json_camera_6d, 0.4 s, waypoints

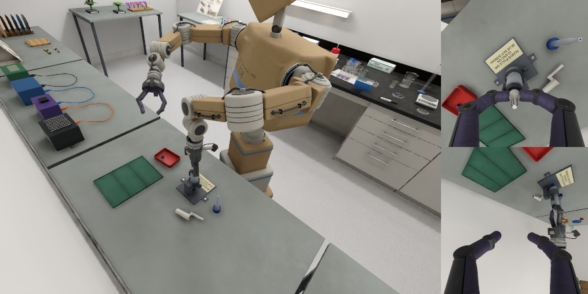R -290 -150 898, -1 96 -29, 99 4 10, 46, tips 0 -32 146, 0 31 146. L -107 97 879, -10 73 68, 23 68 -70, 7, tips 0 12 126, 0 -11 127. Base. Camera 808, 9 -73 -68
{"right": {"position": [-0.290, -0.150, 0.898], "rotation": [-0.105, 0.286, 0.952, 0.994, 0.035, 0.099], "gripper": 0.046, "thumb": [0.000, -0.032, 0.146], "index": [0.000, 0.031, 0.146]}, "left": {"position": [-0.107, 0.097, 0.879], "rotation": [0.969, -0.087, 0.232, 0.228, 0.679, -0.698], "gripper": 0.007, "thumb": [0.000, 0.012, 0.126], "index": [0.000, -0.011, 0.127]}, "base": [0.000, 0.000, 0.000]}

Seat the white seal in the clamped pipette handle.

{"right": {"position": [-0.290, -0.150, 0.898], "rotation": [-0.104, 0.286, 0.952, 0.995, 0.034, 0.098], "gripper": 0.046, "thumb": [0.000, -0.031, 0.146], "index": [0.000, 0.030, 0.147]}, "left": {"position": [-0.107, 0.099, 0.880], "rotation": [0.969, -0.089, 0.229, 0.227, 0.680, -0.697], "gripper": 0.010, "thumb": [0.000, 0.016, 0.126], "index": [0.000, -0.013, 0.128]}, "base": [0.000, 0.000, 0.000]}
